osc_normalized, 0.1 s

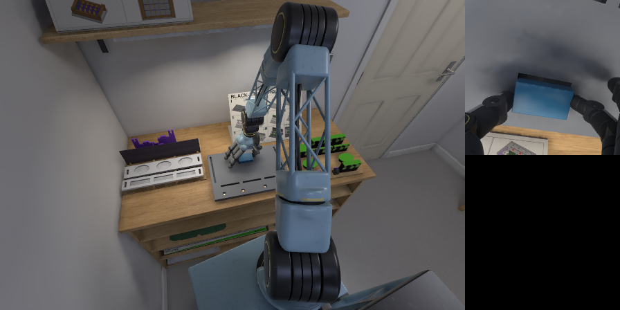R 648 -167 909, 4 4 -100, 2 100 5, 75, tips 0 -50 175, 30 97 175, 0 48 178, -30 97 175. Base. Camera 11 174 1779, 59 -25 -77, -38 -92 0

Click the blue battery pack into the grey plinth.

[0.000, 0.000, 0.000, 0.000, 0.000, 0.000, 0.22, 0.000, 0.000, 0.000, 0.000, -0.008, 0.000, 0.000, 0.000, 0.000, 0.000, -0.008, 0.000, 0.000, 0.000, 0.000]
